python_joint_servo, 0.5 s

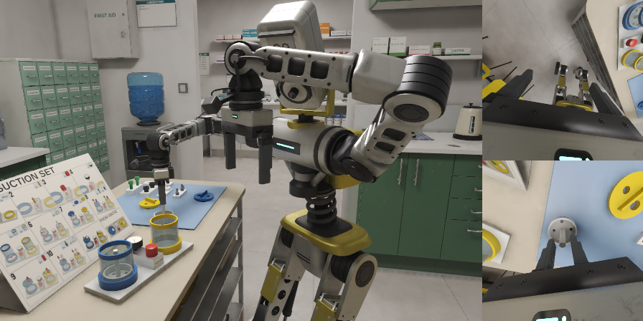R joints 82 87 -87 117 -93 86 45, 343 -390 85, 0 0 -100, -26 -97 0, 29. L joints 140 44 -109 106 128 -98 59, 360 182 333, 0 0 -100, 0 -100 0, 110. Torso joints 425. Base. Camera 715 728 520, -51 -82 -25, -85 53 -1
right.servo_j([1.432, 1.519, -1.514, 2.049, -1.616, 1.502, 0.791])
right.gripper.move(0.029)
left.servo_j([2.448, 0.770, -1.895, 1.850, 2.240, -1.712, 1.024])
left.gripper.move(0.110)
torso.move(0.425)
base.move(0.000, 0.000, 0.000)

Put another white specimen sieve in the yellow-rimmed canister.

right.servo_j([1.448, 1.520, -1.496, 2.053, -1.600, 1.532, 0.793])
right.gripper.move(0.000)
left.servo_j([2.449, 0.771, -1.895, 1.851, 2.240, -1.712, 1.024])
